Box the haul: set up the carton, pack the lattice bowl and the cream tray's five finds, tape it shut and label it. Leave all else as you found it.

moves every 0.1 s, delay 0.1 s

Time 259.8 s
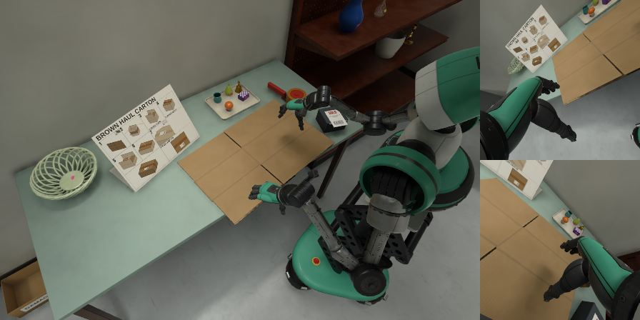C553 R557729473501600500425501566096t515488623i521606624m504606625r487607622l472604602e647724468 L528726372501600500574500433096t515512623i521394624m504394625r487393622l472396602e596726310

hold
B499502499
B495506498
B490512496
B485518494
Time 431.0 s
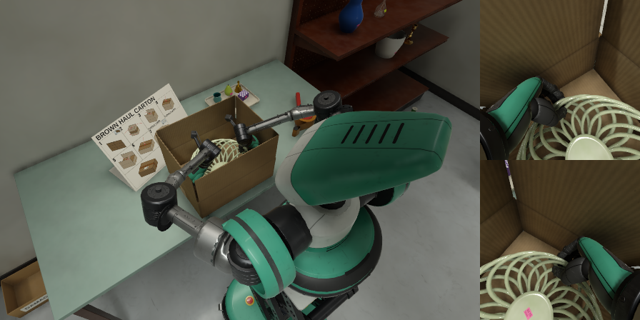C553 R504757454470595503576522561006t518538623i521561627m503556625r487557621l473553609e577673436 L454757419508595531582476552007t515465623i523439626m506446624r487445622l473446610e445676342

Rt497486501i500510499m500511500r500510500l499514500 Lt500514501i499490499m500489500r501488499l500485500
Rt498486501i499510498m501512500r500510500l500516500 Li498490499m499482501r500483499l500488500
Rt498492500i500505499r500508500 Lt500506501i499495500m498486501r501487499
Rt499498500l500506500 Lm498494501r501495500l500494500
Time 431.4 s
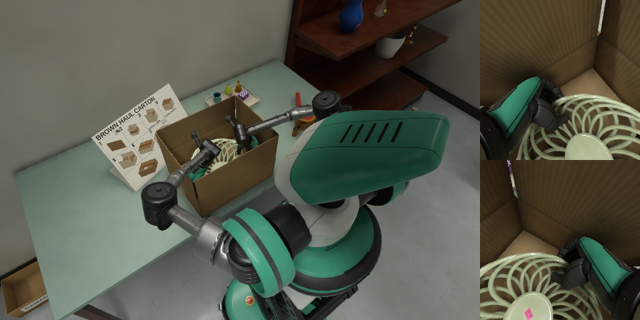C553 R504758454470595503576522561029t516524624i521570625m504567625r487567621l472568609e577674436 L454758419508595531582476552031t515477624i521429625m506432624r487430621l473433610e445676343

Ri500499500m500501500 Lm499501501r500502500
Ri500499500 Lt500499500i500501500
hold
hold
R501498500 L500498500
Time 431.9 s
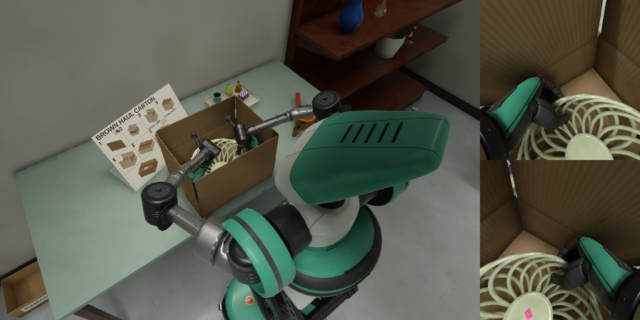C553 R504758454470595503576522561031t515524624i521570625m504569625r487569621l472572609e577674436 L454758419508595531582476552031t515476625i521430625m504430626r487429621l473428610e445676342

R501496500 L500496500
R501491501 L500491499
R501485501 L499485498
R502477501 L498478498
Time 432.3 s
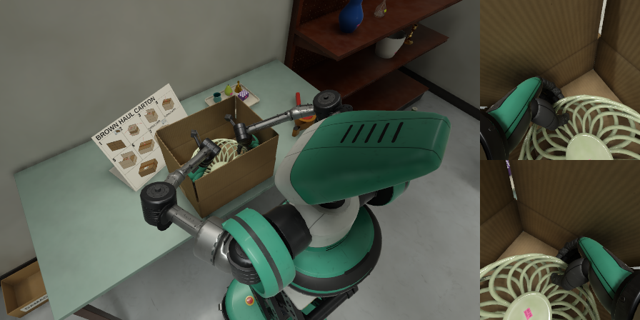C553 R504755454470595503576522561031t515524624i521570625m504569625r487569621l472572609e578672437 L453754418508595531582476552031t515476624i521430625m504430626r487429621l473428610e445675342

R502474501 L498474498
R502481501 L498481498
hold
hold
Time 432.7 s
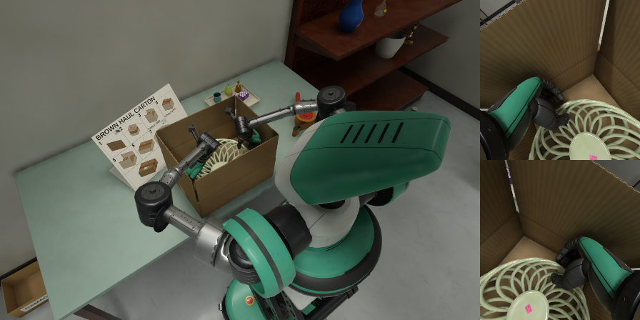C553 R505747454470595503576522561030t515524624i521570625m504568625r487569621l472572609e580669438 L453747418508595531582476552031t515476624i521430625m504430626r487429621l473428610e443672340

Rm500502500
hold
Rm500503500
Rm500503501
hold
Rm500503501 L500500501
Rm500503500
hold
